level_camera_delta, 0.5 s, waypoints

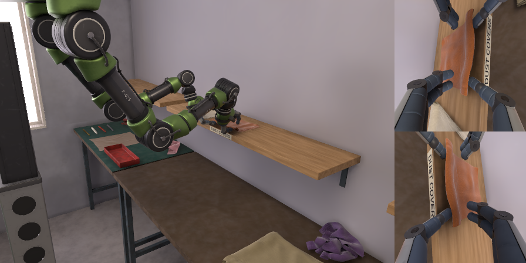R 159 424 1303, 37 59 72, 54 -77 35, 25, tips 0 -22 145, 12 20 146, -12 20 146. L 88 423 1404, 80 59 7, -53 77 -36, 25, tips 0 22 146, 12 -20 146, -12 -20 147. Base. Camera 1607, 0 33 94, 100 0 0

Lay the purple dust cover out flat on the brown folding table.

R465496477500500500499t500500500i500500500m500500500 L467495477500500500499t500500500i500499500m500500500
